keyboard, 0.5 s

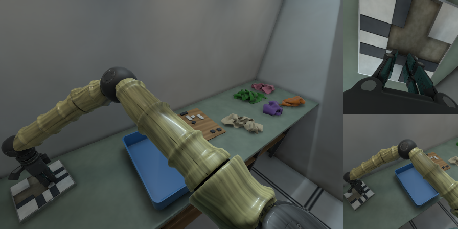R -589 666 383, 0 100 0, -76 0 65, 25. Base. Camera 706, 0 60 80, 100 0 0

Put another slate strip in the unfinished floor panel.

> r10 w1 z10
